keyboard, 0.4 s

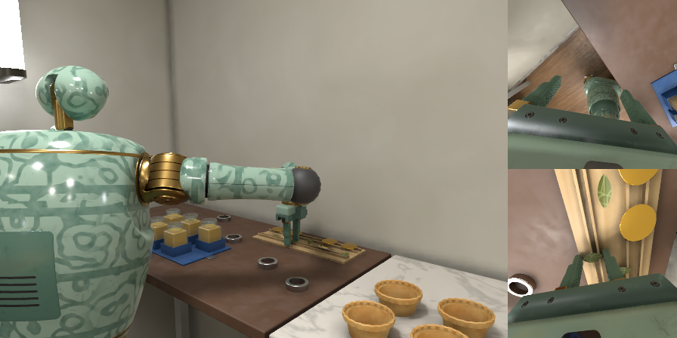R 116 411 1217, -1 100 0, 65 0 76, 38. L -645 281 1298, 1 100 0, 100 -1 -6, 110. Base. Camera 435, 0 14 99, 100 2 0

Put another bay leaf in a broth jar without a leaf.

R> a2 r19 x1
